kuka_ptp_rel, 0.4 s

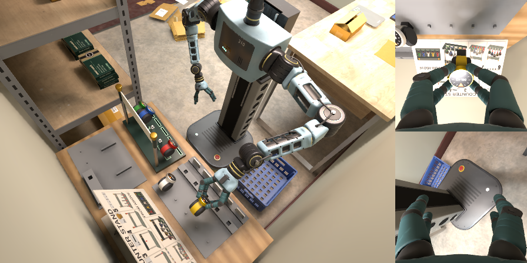R joints -23 53 -62 89 120 -8 8, 63 -167 562, 6 61 -79, 63 -64 -45, 112, tips 19 -66 131, 19 66 131, -19 66 131, -19 -66 131. L joints 112 79 -120 100 62 -33 -52, 618 430 1021, 80 1 -59, -1 100 0, 16, tips 19 16 129, 19 -17 130, -19 -23 131, -19 23 131. Torso joints 694. Base. Camera 860 562 1880, -39 -36 -85, -78 62 9

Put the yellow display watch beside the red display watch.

R: PTP_REL {A1 -0.23, A2 -0.62, A3 0.58, A4 -0.80, A5 0.10, A6 -0.51, A7 -0.52}
L: PTP_REL {A1 2.27, A2 -7.91, A3 2.33, A4 13.17, A5 -9.29, A6 -13.62, A7 20.11}
L: GRIP(1.5)
L: SET_ring({ring_x 0.0, ring_y 0.8, ring_z 0.9})
SET_torso({t1 2.5})
